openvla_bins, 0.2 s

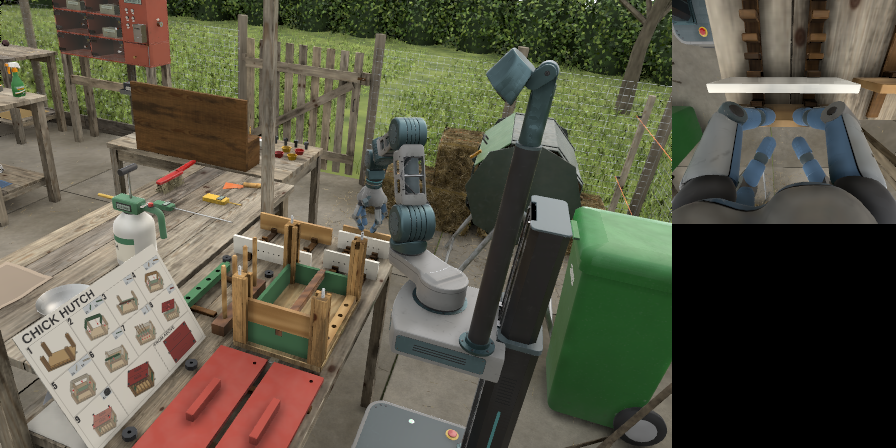R 124 4 1892, -8 89 45, -43 -44 79, 40, tips 0 -29 157, 29 0 157, 0 30 157, -29 0 157. Base. Camera 950, 8 -89 -45

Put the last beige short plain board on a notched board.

126 144 136 128 128 128 63 128 128 128 128 128 128 128 128 128 128 128 128 128 128 128
